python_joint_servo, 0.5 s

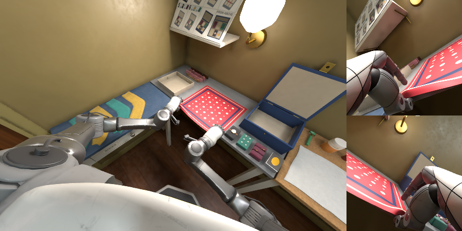R joints 12 12 -57 99 -64 -98 87, 534 -128 15, 55 -41 -73, 59 -43 68, 24, tips 13 18 134, 17 71 136, 6 47 80, -10 44 71. L joints 35 43 -70 92 -46 -44 110, 696 130 15, 66 -15 -73, -72 16 -68, 20, tips 14 -22 134, 17 -70 136, 7 -47 80, -10 -44 71. Torso joints 690. Base. Camera 127 22 603, 60 17 -78, 28 -96 0
right.servo_j([0.214, 0.209, -0.994, 1.722, -1.121, -1.717, 1.518])
right.gripper.move(0.024)
right.move_thumb(0.013, 0.018, 0.134)
right.move_index(0.017, 0.071, 0.136)
right.move_middle(0.006, 0.047, 0.080)
right.move_ring(-0.010, 0.044, 0.071)
left.servo_j([0.615, 0.757, -1.225, 1.606, -0.811, -0.777, 1.927])
left.gripper.move(0.020)
left.move_thumb(0.014, -0.022, 0.134)
left.move_index(0.017, -0.070, 0.136)
left.move_middle(0.007, -0.047, 0.080)
left.move_ring(-0.010, -0.044, 0.071)
torso.move(0.690)
base.move(0.000, 0.000, 0.000)

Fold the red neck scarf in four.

right.servo_j([0.207, 0.204, -1.001, 1.731, -1.131, -1.727, 1.511])
right.gripper.move(0.009)
right.move_thumb(0.015, 0.028, 0.134)
right.move_index(0.018, 0.059, 0.136)
right.move_middle(0.006, 0.046, 0.080)
left.servo_j([0.608, 0.771, -1.221, 1.623, -0.812, -0.777, 1.925])
left.gripper.move(0.005)
left.move_thumb(0.015, -0.033, 0.135)
left.move_index(0.017, -0.059, 0.136)
